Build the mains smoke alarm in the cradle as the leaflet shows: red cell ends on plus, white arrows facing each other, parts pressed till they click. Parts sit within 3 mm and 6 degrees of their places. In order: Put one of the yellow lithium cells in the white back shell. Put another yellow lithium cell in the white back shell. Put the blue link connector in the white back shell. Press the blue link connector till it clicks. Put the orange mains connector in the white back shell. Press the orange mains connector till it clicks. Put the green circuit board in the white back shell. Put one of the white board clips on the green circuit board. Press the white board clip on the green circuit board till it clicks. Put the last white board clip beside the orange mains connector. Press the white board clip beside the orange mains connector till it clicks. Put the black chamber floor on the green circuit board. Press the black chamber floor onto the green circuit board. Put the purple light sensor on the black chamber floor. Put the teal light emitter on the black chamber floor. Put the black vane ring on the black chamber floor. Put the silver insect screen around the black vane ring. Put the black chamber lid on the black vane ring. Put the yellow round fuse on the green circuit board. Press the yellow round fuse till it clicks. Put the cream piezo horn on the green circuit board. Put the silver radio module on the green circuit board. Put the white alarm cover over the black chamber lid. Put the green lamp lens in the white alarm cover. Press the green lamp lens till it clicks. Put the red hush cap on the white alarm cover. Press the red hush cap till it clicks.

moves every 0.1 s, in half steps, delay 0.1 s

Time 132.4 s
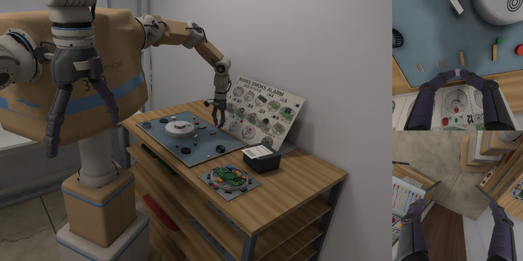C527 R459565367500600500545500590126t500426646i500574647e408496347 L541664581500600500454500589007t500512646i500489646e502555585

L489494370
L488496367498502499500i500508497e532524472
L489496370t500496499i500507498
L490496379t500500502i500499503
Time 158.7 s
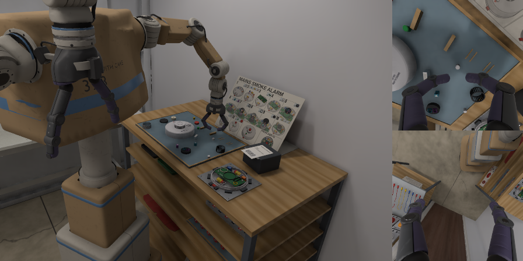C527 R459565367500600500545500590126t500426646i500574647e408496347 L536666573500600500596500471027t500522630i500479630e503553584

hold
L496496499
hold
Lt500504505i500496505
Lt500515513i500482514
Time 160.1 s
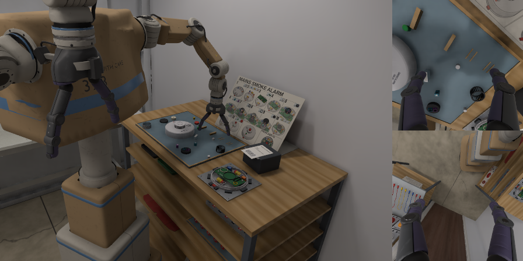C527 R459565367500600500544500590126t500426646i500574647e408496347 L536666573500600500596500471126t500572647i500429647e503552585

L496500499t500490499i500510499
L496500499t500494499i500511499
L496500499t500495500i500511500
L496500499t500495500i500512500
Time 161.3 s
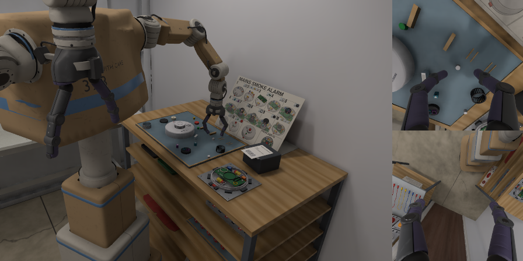C527 R459565367500600500544500590126t500426646i500574647e408496347 L536668573500600500596500471049t500539646i500474647e504553584

L496500499t500488500i500502500
Lt500498499i500506499
L498498499t500488496i500521493
L498498499t500496499i500505499
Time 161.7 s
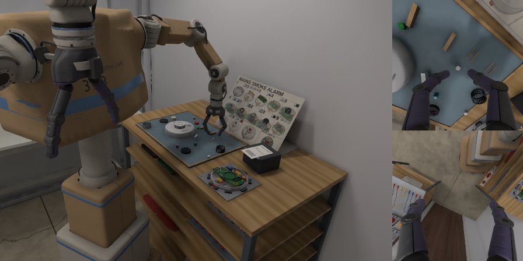C527 R459565367500600500544500590126t500426646i500574647e408496347 L536669573500600500596500471027t500526645i500483645e504554583

Lt500484496i500517494
L498498499t500502502i500489503
L498498499
Li500486504
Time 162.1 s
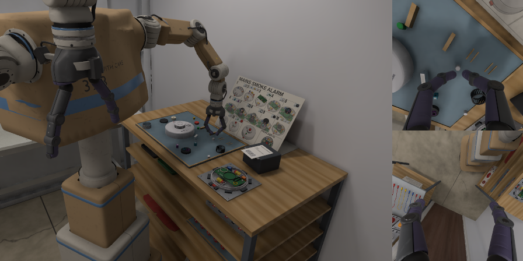C527 R459565367500600500544500590126t500426646i500574647e408496347 L536669573500600500596500471022t500521645i500483645e505554583

hold
hold
L496512499t500497500i500503500
L496526499t500496500i500505500
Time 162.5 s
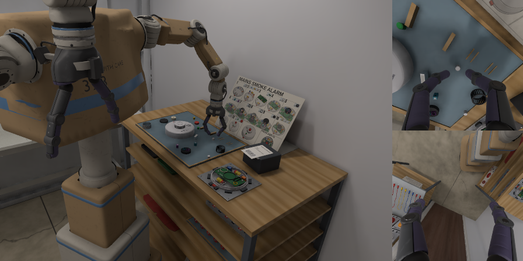C527 R459565367500600500544500590126t500426646i500574647e408496347 L536670573500600500596500471029t500523646i500477646e505554583

L496528499t500496500
L498520499t500496500i500505500
L496510499t500496500i500505500
L496502499501500498500t500496500i500505500
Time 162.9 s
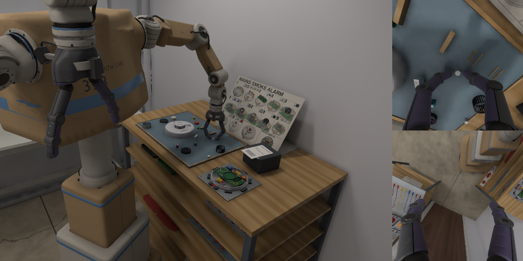C527 R459565367500600500544500590126t500426646i500574647e408496347 L536675573500600500596500471018t500518646i500483646e508557580

Lt500496500i500505500
L498498499t500496500i500504500
Lt500496500i500504500
Lt500495500i500505500
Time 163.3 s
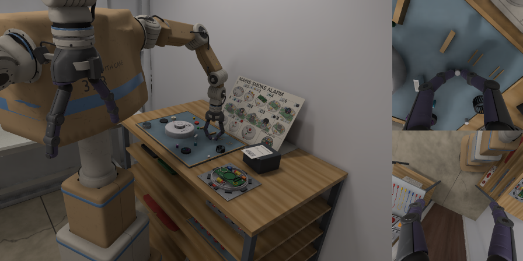C527 R459565367500600500544500590126t500426646i500574647e409496347 L536675573500600500596500471010t500514646i500487647e508557580

Lt500498499i500503499
Lt500496498i500508497
L498496499t500493496i500513494
L498470499
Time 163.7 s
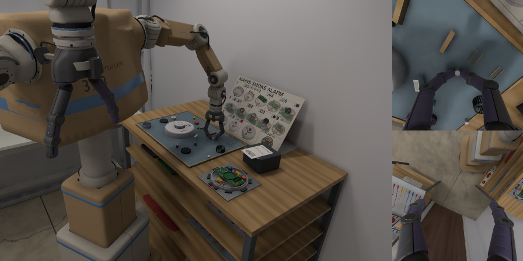C527 R459565367500600500544500590126t500426646i500574647e409496347 L536675573500600500596500471008t500513646i500488646e508557580

L497446497i500510496
L497444475500504500500t500494498i500509497
L498456450500506500500i500510496
L498472416500510500500t500493497i500512495
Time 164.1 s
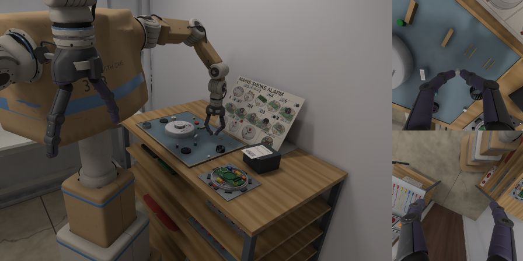C527 R459565367500600500545500590126t500426646i500574647e408496347 L536665568501600500595499469007t500512645i500489646e504553584

L499482390499512502500t500492497
L498490382501512503500t500493497i500510496
L497494379500514500500t500496499i500506498
L496496375500514500500t500497499i500505498e563516430
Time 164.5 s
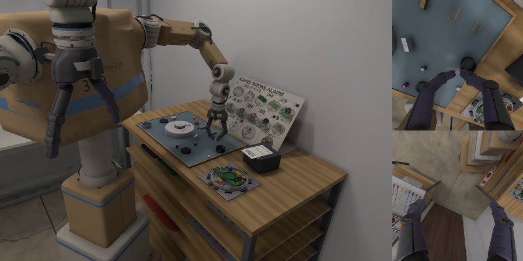C527 R459565367500600500545500590126t500426646i500574647e409496347 L536663543501600500592500460007t500512646i500489646e513555575

L495496378500512500500e563516419
L497496379500512500500e559514411
L497498377500514500500i500505498
L498502382500514500500
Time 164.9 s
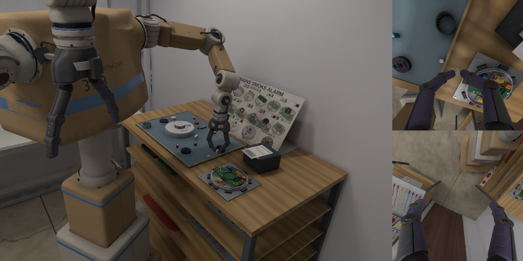C527 R459565367500600500544500590126t500426646i500574647e408495347 L536663516500600501587500452008t500513646i500488646e526559557

L497508390499512502500
L496520419497510501500
L496526454498506499500
L498516482i500506498
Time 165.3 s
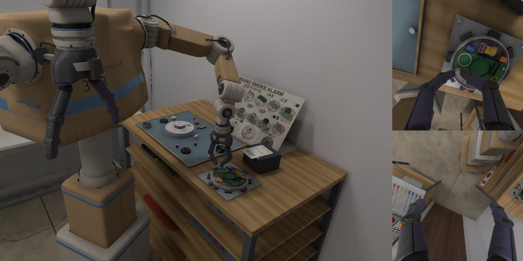C527 R459565367500600500544500590126t500426646i500574647e408495347 L536668498500600500584500445008t500513646i500488646e531564541

Li500505498
hold
L497498501
hold
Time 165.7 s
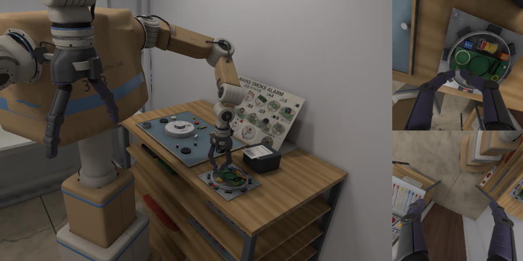C527 R459565367500600500544500590126t500426646i500574647e408495347 L536669498500600500584500445008t500513646i500488646e531565540

L497500503
L496502505
L497506503
L499508502
L497508501
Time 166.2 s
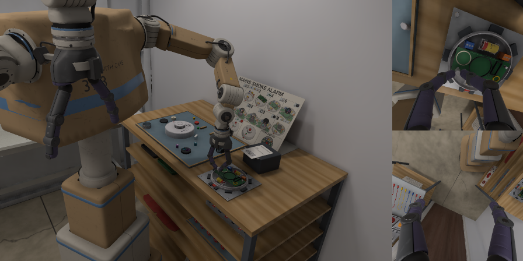C527 R459565367500600500544500590126t500426646i500574647e408495347 L536670498500600500584500445008t500513646i500488646e531566540

L497508501
L497510501
L497510501
L497498501i500506498
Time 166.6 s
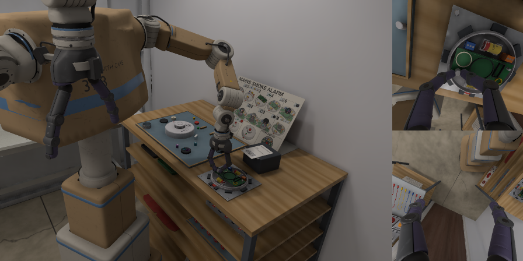C527 R459565367500600500544500590126t500426646i500574647e408495347 L536672498500600500584500445008t500512645i500488646e530567539

Lt500496499i500507498
hold
Lt500495498
hold
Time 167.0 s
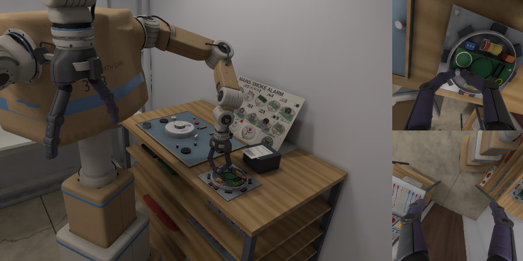C527 R459565367500600500544500590126t500426646i500574647e408496347 L536672498500600500584500445007t500513646i500489646e530567539

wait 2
Lt500498499i500503499
Lt500501500i500499500
Lt500502500i500497500
Lt500503500i500496500
Lt500503500
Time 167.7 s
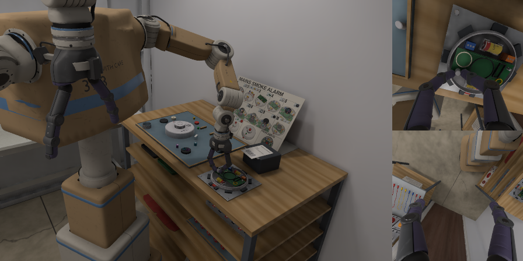C527 R459565367500600500544500590126t500426646i500574647e408495347 L536672498500600500584500445010t500514646i500487646e530567540

hold
L499488502
L500476504
L500476504i500499500
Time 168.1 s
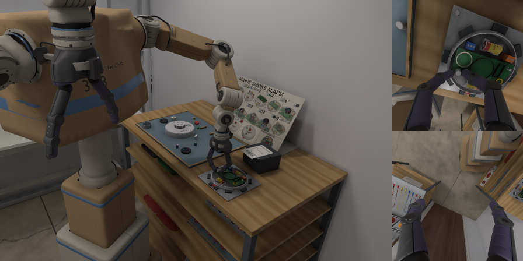C527 R459565367500600500544500590126t500426646i500574647e408496347 L536671499500600500584500445016t500517646i500485646e531565541

hold
Li500499500
hold
L498496499
Lt500496500i500504500
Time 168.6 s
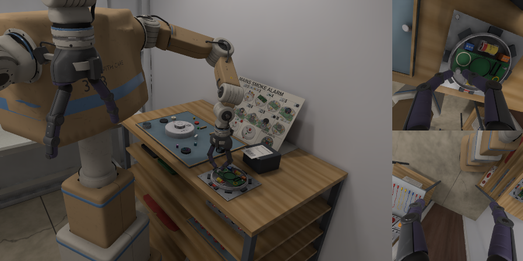C527 R459565367500600500544500590126t500426646i500574647e408495347 L536669499500600500584500445017t500517646i500484646e531565541

L498498499
L498500499t500496500
L498500499t500496500i500504500
L498500499t500496500i500504500
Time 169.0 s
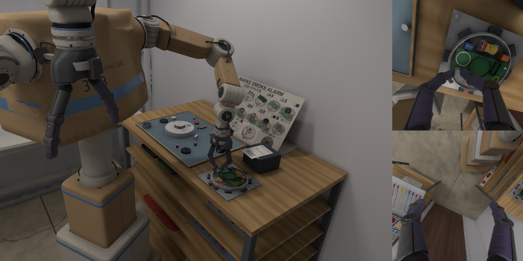C527 R459565367500600500544500590126t500426646i500574647e408495347 L536669499500600500584500445009t500512646i500487646e531565541

L497502501t500496500i500504500
L497506501t500496500i500504500
L497510501t500496500i500504500
L497512501t500501500i500501500
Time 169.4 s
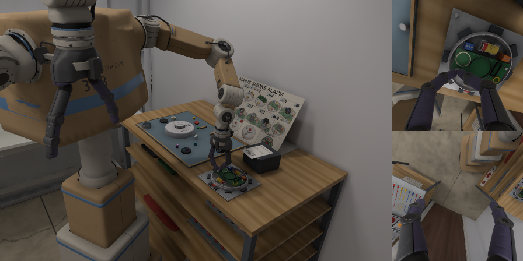C527 R459565367500600500544500590126t500426646i500574647e408495347 L536670498500600500584500445000t500507646i500491646e531565540

L497514501t500497498i500507497
L499514504
L499512504
L499506504
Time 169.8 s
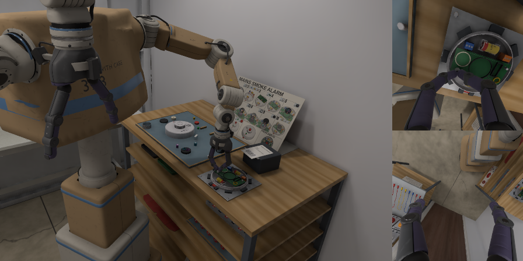C527 R459565367500600500544500590126t500426646i500574647e408495347 L536671498500600500584500445000t500507645i500492645e530566540

L499496504
L499494504
hold
Lt500497499i500507497
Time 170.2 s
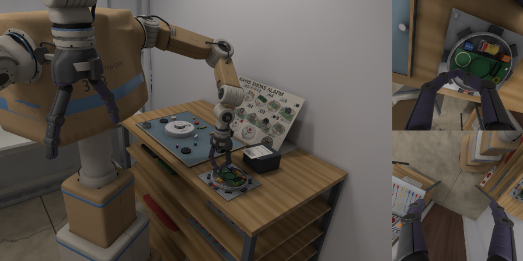C527 R459565367500600500544500590126t500426646i500574647e408496347 L536670498500600500584500445000t500506644i500493645e531565540

Lt500496499i500508497
L497498501t500495498i500509496
L497496501t500497499i500508497
L497494501t500501500i500502499
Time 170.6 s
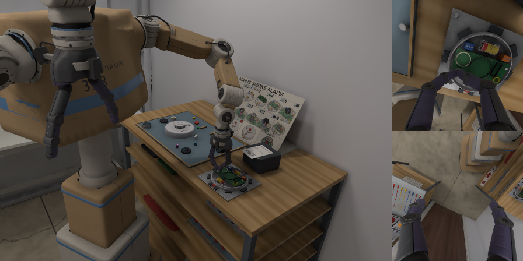C527 R459565367500600500544500590126t500426646i500574647e408496347 L536670499500600500584500445000t500506645i500493645e531565540

L497494501t500505501i500497501
L497492501t500505501i500495501
Li500496501
hold
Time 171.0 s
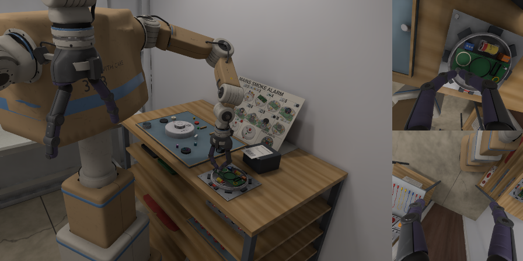C527 R459565367500600500544500590126t500426646i500574647e408495347 L536669499500600500584500445005t500511646i500489646e531565541

Lt500501500
hold
Lt500499500i500501500
L496498500t500495500i500504500
hold
L497500501t500495500i500504500
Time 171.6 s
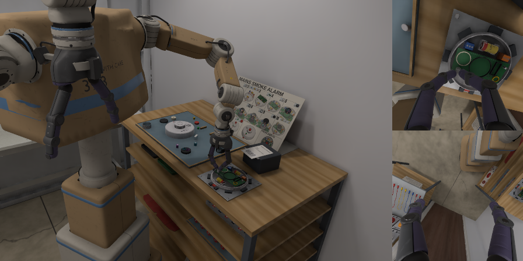C527 R459565367500600500544500590126t500426646i500574647e408495347 L536669499500600500584500445002t500509646i500491646e531565541

L497504501t500498500
L497508501t500490495i500514493
L497514501t500479487i500532480
L495520502t500478487i500534478
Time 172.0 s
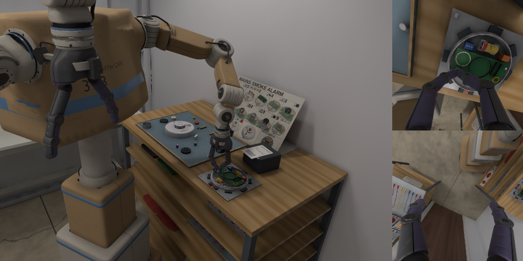C527 R459565367500600500544500590126t500426646i500574647e408495347 L536670498500600500584500445000t500505645i500493646e530566540

L497522503502500501500t500477486i500534477
L497522503i500536476
Lt500476485i500537475
L497516503
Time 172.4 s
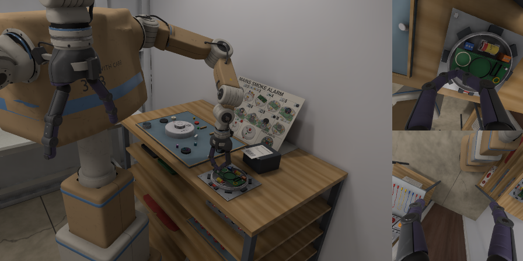C527 R458565367500600500544500590126t500426646i500574647e409496347 L536670498501600500584500445000t500505645i500492646e531566540

L496504505t500475484i500538473
L496498505t500474484i500539472
Lt500473483i500540471
Lt500473482i500541470
